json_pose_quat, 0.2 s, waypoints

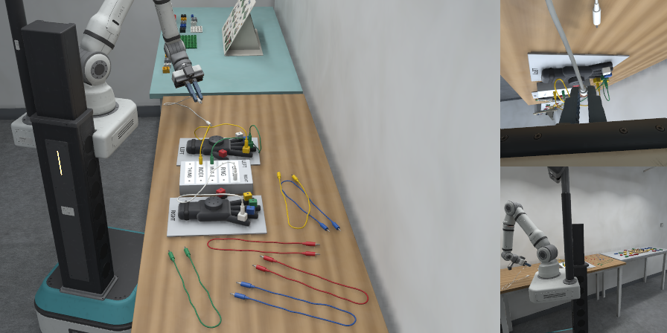R 263 -313 124, -56 -58 -59, 66 -74 11, 10. Base. Camera -1698 -1009 1051, 84 21 -51, 25 -97 1
{"arm": {"position": [0.263, -0.313, 0.124], "rotation": [0.205, 0.842, 0.292, -0.404], "gripper": 0.010}, "base": [0.000, 0.000, 0.000]}

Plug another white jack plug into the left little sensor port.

{"arm": {"position": [0.258, -0.325, 0.151], "rotation": [0.247, 0.885, 0.155, -0.363], "gripper": 0.000}}
